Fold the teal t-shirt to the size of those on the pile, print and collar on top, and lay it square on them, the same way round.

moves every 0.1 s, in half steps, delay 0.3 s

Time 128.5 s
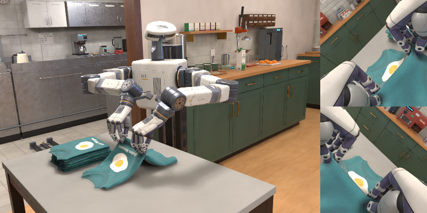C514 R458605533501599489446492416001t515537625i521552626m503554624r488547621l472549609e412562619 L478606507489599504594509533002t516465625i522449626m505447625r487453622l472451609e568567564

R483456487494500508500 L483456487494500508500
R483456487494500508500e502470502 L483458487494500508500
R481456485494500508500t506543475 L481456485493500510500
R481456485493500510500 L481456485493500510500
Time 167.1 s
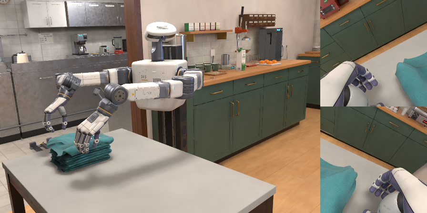C514 R382602569513598484418501443035t515522624i521572625m504572625r487572621l473574610e365564669 L429602509487598517575499566035t515478624i521428625m504428625r487428621l472426609e522561563

R500494504502500502500t500488500i500512500m500512500r500512500l500512500 L506494500496502498500t500512500i500488500m500488500r500488500l500488500
R499488510506500504500t500476500i500524500m500520500r501518501l500519498 L512486499494504496500t500524500i500476500m500476500r500479501l500481499
R499480516508498506500t500469499i500531499m500528501r501526501l500524494 L518478497492506496500t500532498i500473500m500474501r500473501l499476494
R499478518508498506500m500523499r500520500l500515495 L522476497490506493500m500478500r500480500l500484494
R499476520508496506500t500489498m500514499r500513499l499511495 L524474499490506493500i500492499m500488499r500488499l501492496
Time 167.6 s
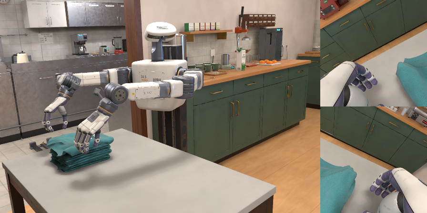C514 R382601570512598484418501443048t515515625i521579626m504579626r487579622l472582610e365564669 L430601509488598516576499565049t515485625i521421625m504421626r487421622l472418610e522560563

R499476524510496507500r500507499 L528472500490506493500i500495499r500494499l500494497
R498472526510496509500r500504499l500503498e500476508 L532470500490506493500e530474496
R500472530510498509500e499474510 L534470500488506491500e532472498
R500472532510498509500 L536470502488506491500e532472498
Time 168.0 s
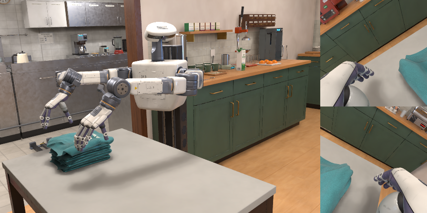C514 R382597574508599490419501441096t515488623i521606624m504606625r488604622l472603603e365561669 L434597509492599510578500562096t515512623i521397625m504394625r487395622l472398604e526558562

R500472534510498507500 L538470504490506493500
R500470536508498504500 L540470504492504496500
R500470538508498504500 L544470505494504496500
R500470542 L546470505
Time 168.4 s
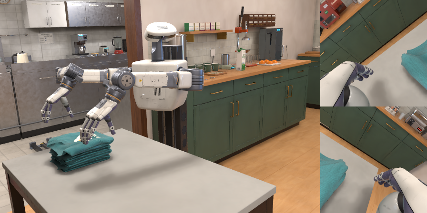C514 R381592580503600496420500440096t515488623i521605624m504606625r488607621l473602604e364557671 L441591509497600503581500559096t515513623i521394624m504394625r487393622l472396602e532553562

R499472544504498502500 L548470507
R501474546 L550474509
R499474546 L549474511
R501474548 L551474511
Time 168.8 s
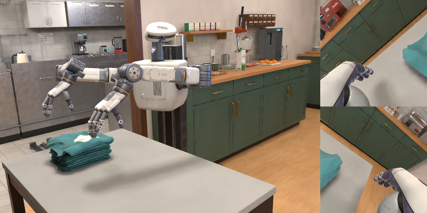C514 R381587587500600499421500439096t515488623i521605624m504606625r488607621l473602604e363554675 L449586509500600500582500557096t515513623i521394624m504394625r487393622l472396602e540550562

R503474550 L553476513
R503476550 L555478515500498498500
R503478550 L553480515e553486511
R503480548 L551480515500498500500
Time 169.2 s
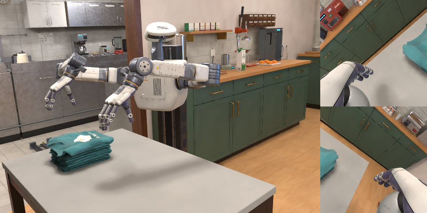C514 R381582596500600500421500439096t515488623i521605624m504606625r488607621l473602604e362553682 L458581511500600500582501557096t515513623i521394624m504394625r487393622l472396602e549548562

R503482548 L551482517502498500500
R503482546 L551482517
R503482546e500492538 L549484517500496500500
R503484544 L545486517500496500500
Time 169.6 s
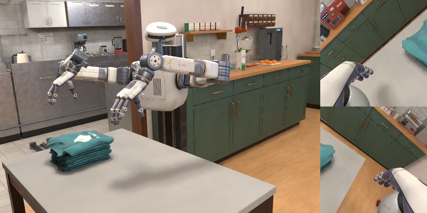C514 R382578605500600500421500438096t515488623i521605624m504606625r488607621l473602604e361553689 L469577514500600499581501558096t515513623i521394624m504394625r487393622l472396602e560546564

R506488540 L541488516
R504488536 L537490514502496498500
R502492530 L531494512
R501494518 L520496507
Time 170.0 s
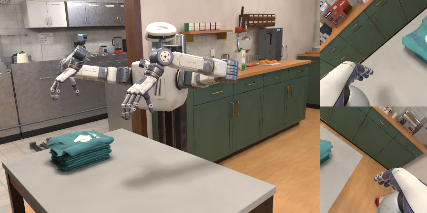C514 R383574614500600500421500439096t515488623i521605624m504606625r488607621l473602604e361552696 L478574518500600499580501560096t515513623i521394624m504394625r487393622l472396602e569546566

L508498504500500500500
hold
hold
hold
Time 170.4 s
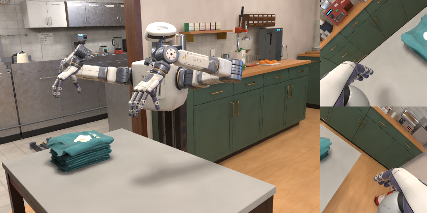C514 R383573619500600500421500438096t515488623i521605624m504606625r488607621l473602604e361552701 L483573520500600500579500562096t515513623i521394624m504394625r487393622l472396602e574546568

hold
hold
hold
hold
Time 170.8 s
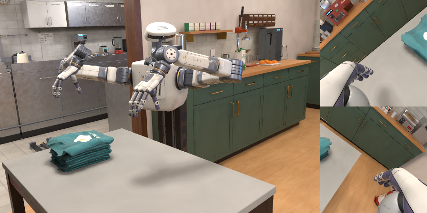C514 R383573619500600500421500439096t515488623i521605624m504606625r488607621l473602604e361552701 L483573520500600500579500562096t515513623i521394624m504394625r487393622l472396602e574546568

hold
hold
hold
hold
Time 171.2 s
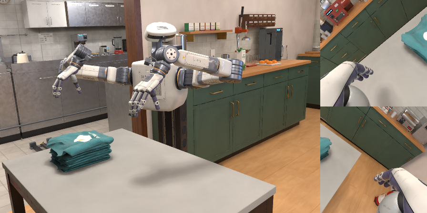C514 R383573619500600500421500439096t515488623i521605624m504606625r488607621l473602604e361552701 L483573520500600500579500562096t515513623i521394624m504394625r487393622l472396602e574546568

hold
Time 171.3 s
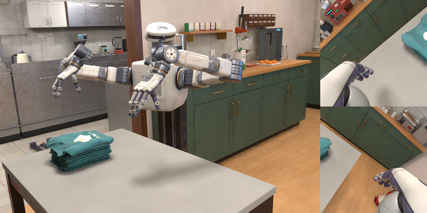C514 R383573619500600500421500439096t515488623i521605624m504606625r488607621l473602604e361552701 L483573520500600500579500562096t515513623i521394624m504394625r487393622l472396602e574546568

hold
hold
hold
hold
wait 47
done
